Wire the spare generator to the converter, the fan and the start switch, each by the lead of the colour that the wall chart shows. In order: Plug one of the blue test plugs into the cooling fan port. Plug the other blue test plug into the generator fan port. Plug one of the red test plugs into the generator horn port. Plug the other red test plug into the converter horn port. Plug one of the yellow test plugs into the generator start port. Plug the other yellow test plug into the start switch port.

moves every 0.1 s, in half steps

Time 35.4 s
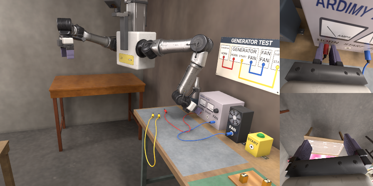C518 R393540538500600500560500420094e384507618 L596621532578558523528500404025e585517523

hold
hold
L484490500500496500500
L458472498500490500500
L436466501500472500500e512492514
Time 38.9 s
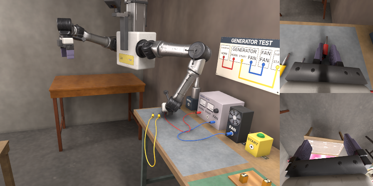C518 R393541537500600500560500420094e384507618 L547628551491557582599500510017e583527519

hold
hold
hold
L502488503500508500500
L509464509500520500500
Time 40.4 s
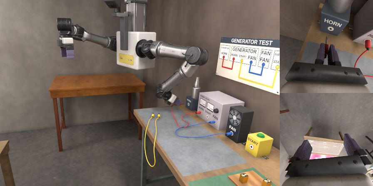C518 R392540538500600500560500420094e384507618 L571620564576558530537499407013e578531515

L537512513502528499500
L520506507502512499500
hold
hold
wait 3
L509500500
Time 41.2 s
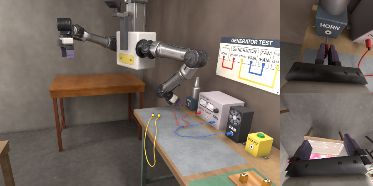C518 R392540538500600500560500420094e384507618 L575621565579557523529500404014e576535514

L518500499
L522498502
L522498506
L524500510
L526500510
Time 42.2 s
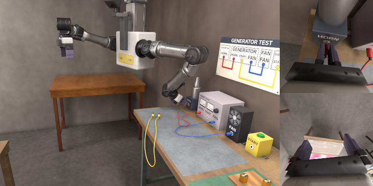C518 R392540537500600500560500420094e384507618 L583621567577559523528500404013e579530516

L530496508
L531496510
L525496509
L522496506
hold
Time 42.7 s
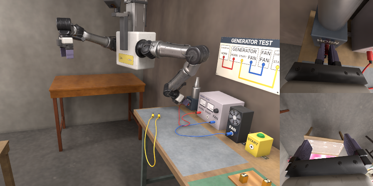C518 R392540537500600500560500420094e384507618 L586621568577559523528500404013e579529516

L511498503
L500500500
L497502499
hold
hold
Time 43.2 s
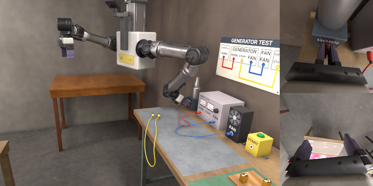C518 R393540537500600500560500420094e384507618 L586621568579557523529500404013e579531516

L500500500498500501515
hold
hold
hold
hold
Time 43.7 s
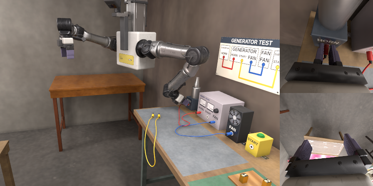C518 R393541538500600500560500420094e384507618 L586621568579558523529499404022e579531516

hold
L496498497
L476484486500496500500
L453470469500490500500
L435470449500472500500
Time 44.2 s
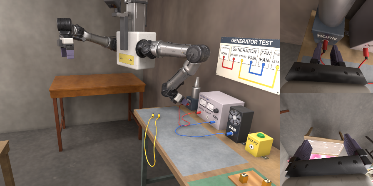C518 R393541538500600500560500420094e384507618 L582619566578558524531499405028e580527517

L425478436500454500500
L420488430500444500500
L418494427501440502500
L416500423501442502500
L417504421500444500500
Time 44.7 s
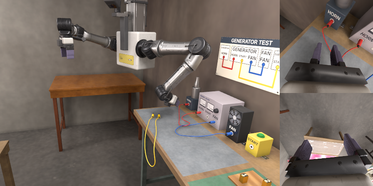C518 R393540538500600500560500420094e384507618 L560615546557558559572500431028e582522519

L418508420500444500500
L418512420500442500500
L422514422500440500500
L426516425500442500500
L436516435498456501500
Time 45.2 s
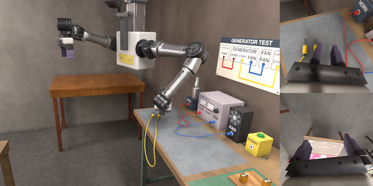C518 R392540538500600500560500420094e384507618 L538617525519557580597500477028e577529514

L449514450498472501500
L471510473500486500500
L491506491500494500500
hold
L503500501
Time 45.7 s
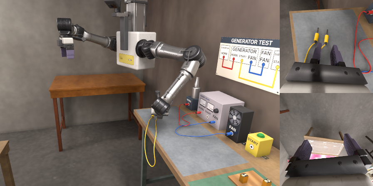C518 R393540538500600500560500420094e384507618 L531619519508558581600500491028e574533512

hold
hold
L502502520
L505504541
L507512553
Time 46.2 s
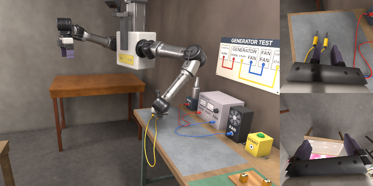C518 R392540538500600500560500420094e384507618 L532620524508558581600500490028e575532513

L506520552502500499500
L503528537
L501534522
L501530511
L502522503
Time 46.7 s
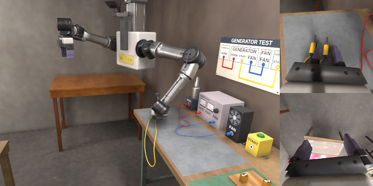C518 R392540538500600500560500420094e384507618 L533627531508557582600500490028e573534512

L502512499
L500506500
hold
hold
L500502500500500500472
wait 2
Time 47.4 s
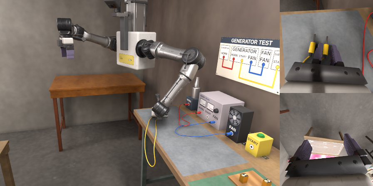C518 R393541537500600500560500420094e384507618 L533628531508557582600500490019e573535511

hold
hold
hold
L510488497498506501500
L529466491498518501500
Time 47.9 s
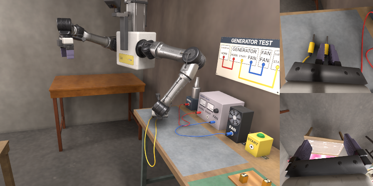C518 R392541538500600500560500420094e384507618 L534627531510558581599500487013e573535512

L555454480499534498500
L579460469501554497500
Re500500500 L596472462502566499500e519484514
L606482459500568500500
L612492458500568500500
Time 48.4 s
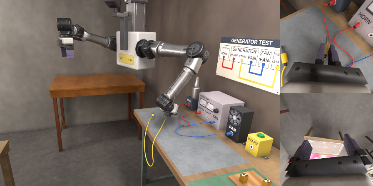C518 R392540538500600500560500420094e384507618 L557619522549558565580500440013e579528516

L614498459501568497500
L612502458499568498500
L607506463500568500500
L598510470500560500500
L582514482500544500500
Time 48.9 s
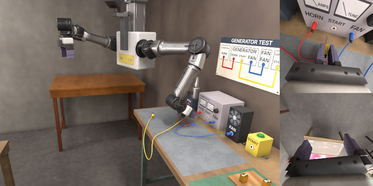C518 R393540538500600500560500420094e384507618 L585620513577557528535500406013e582522519

L555512492500526500500
L526506497
L506502499
hold
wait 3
L508498502
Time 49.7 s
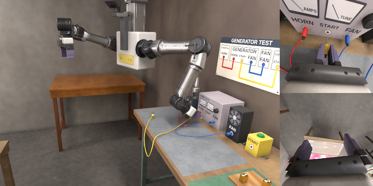C518 R392540538500600500560500420094e384507618 L590621512579557523528500404013e582520520

L516498505
L520498507
L522498506
L525500507e510496510
L528502509
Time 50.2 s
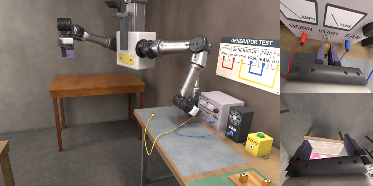C518 R392540537500600500560500420094e384507618 L595621514579557523528500404013e584519521

L527500508
L525498509
L525496507
L523496508
L527496508
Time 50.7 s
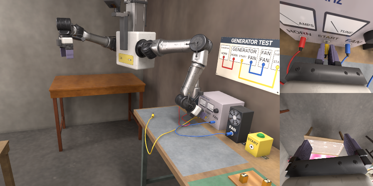C518 R392540537500600500560500420094e384507618 L598621514578559522527500404013e585517523

L530496508
L533496509
L535496510
hold
hold
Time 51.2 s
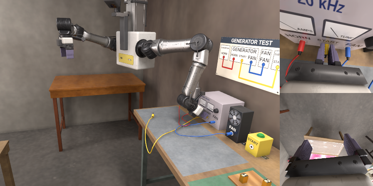C518 R392540537500600500560500420094e384507618 L601621515577559522527500404013e585516523

L509498504
L500500500
L497500499
hold
hold
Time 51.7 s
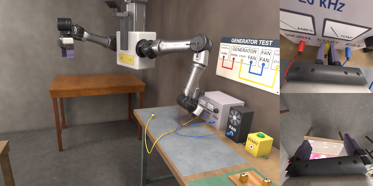C518 R393540537500600500560500420094e384506618 L601621515579558523528500404013e585517523

L498500501500500500515
hold
hold
hold
hold
hold
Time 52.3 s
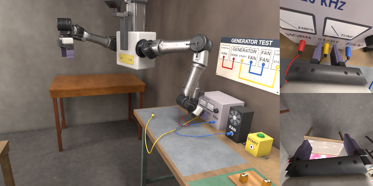C518 R392540538500600500560500420094e384507618 L600621515579558522528500404028e585517522

L496496497
L470484496500496500500
L441470497500490500500
L410470500500472500500
L393478505500454500500
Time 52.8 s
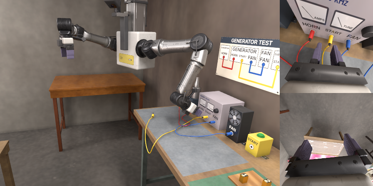C518 R393541538500600500560500420094e384507618 L586616515575558533541499409028e585517523

L381490509500444500500
L378496511500442500500
L376502512500442500500
L373506511500442500500
L375508510500442500500
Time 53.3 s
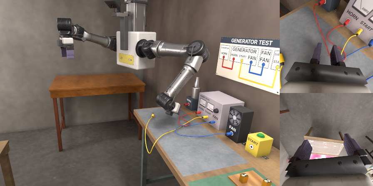C518 R393540538500600500560500420094e384507618 L554615518549558565581499441028e579526516

L375510510503442501500
L377514509501440502500
L380516507500442500500
L398516507500454500500
L422516505500468500500
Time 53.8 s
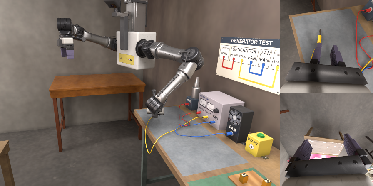C518 R392540538500600500560500420094e384507618 L525619520514558581599500483028e571535510

L455510502
L484504500500494500500
hold
hold
L504502519
